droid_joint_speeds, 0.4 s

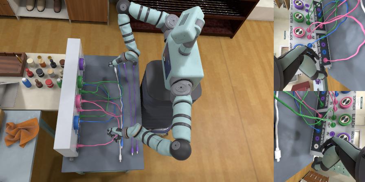R joints 98 40 -123 132 51 -100 117, 398 -146 155, 37 -51 -78, 80 60 -1, 14, tips 14 20 91, 14 58 92, 5 36 62. L joints 81 100 -120 129 -2 -38 74, 402 398 171, 42 43 -80, -74 67 -3, 14, tips 14 -20 90, 14 -58 91, 5 -37 62. Torso joints 327. Base. Camera 413 653 1382, -13 -42 -90, -99 5 12

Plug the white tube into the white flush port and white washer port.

[-0.34, -0.19, 0.02, -0.22, 0.30, -0.48, 0.48, 0.82, 0.000, 0.000, 0.000, 0.000, 0.000, 0.000, 0.000, 0.000, 0.000, -0.25, 0.01, -0.02, -0.15, 0.14, -0.47, 0.50, 0.82, 0.000, 0.000, 0.000, 0.000, 0.000, 0.000, 0.000, 0.000, 0.000, 0.000, 0.000, 0.000, 0.000]
